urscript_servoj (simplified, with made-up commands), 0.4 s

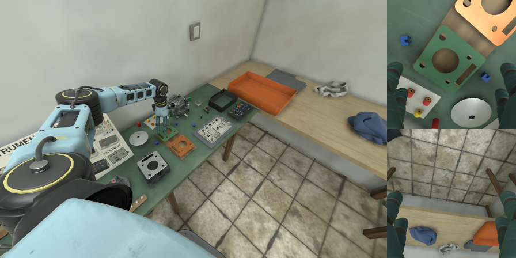R joints -13 92 32 128 90 -88 -51, 419 -340 1137, 34 0 -94, 0 100 0, 112, tips 19 -66 131, 19 66 131, -19 66 131, -19 -66 131. L joints 70 62 -88 68 87 -72 29, 507 462 885, 0 0 -100, -92 -40 0, 112, tips 19 66 131, 19 -66 131, -19 -66 131, -19 66 131. Torso joints 764. Base. Head 31 49. Camera 120 41 1462, 56 34 -75, 52 -85 0
right: servoj([-0.2344, 1.5984, 0.5551, 2.2348, 1.5747, -1.5336, -0.8902])
right: rq_move(0)
right: set_thumb([0.019, -0.066, 0.131])
right: set_index([0.019, 0.066, 0.131])
right: set_middle([-0.019, 0.066, 0.131])
right: set_ring([-0.019, -0.066, 0.131])
left: servoj([1.2248, 1.0784, -1.5354, 1.1797, 1.5211, -1.2610, 0.5129])
left: rq_move(0)
left: set_thumb([0.019, 0.066, 0.131])
left: set_index([0.019, -0.066, 0.131])
left: set_middle([-0.019, -0.066, 0.131])
left: set_ring([-0.019, 0.066, 0.131])
set_torso([0.764])
set_base([0.000, 0.000, 0.0000])
set_head([0.5483, 0.8502])

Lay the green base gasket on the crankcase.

left: servoj([1.1582, 1.0252, -1.5246, 1.0782, 1.5218, -1.1963, -0.0546])
left: set_thumb([0.019, 0.066, 0.132])
